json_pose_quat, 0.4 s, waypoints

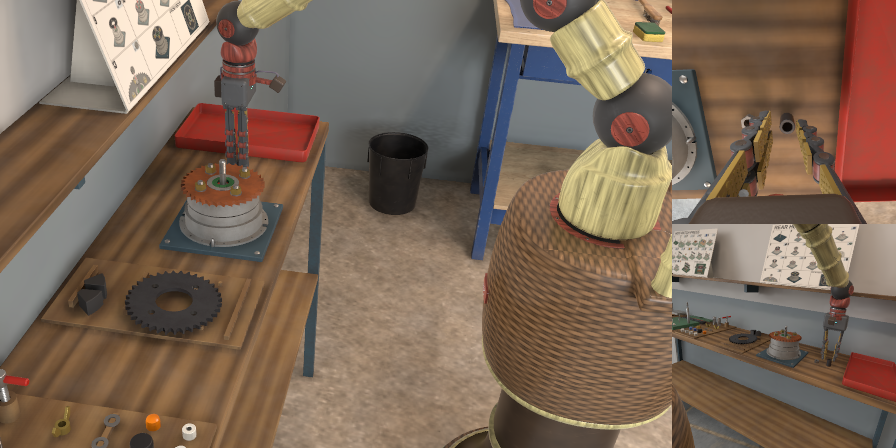R 708 -224 51, 0 0 -100, -1 -100 0, 30. Base. Camera 373 1166 800, 7 -84 -54, -99 -12 6
{"arm": {"position": [0.708, -0.224, 0.051], "rotation": [0.000, 1.000, -0.003, -0.001], "gripper": 0.030}, "base": [0.000, 0.000, 0.000]}

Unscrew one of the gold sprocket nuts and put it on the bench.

{"arm": {"position": [0.714, -0.108, 0.135], "rotation": [0.003, 1.000, -0.006, 0.030]}}
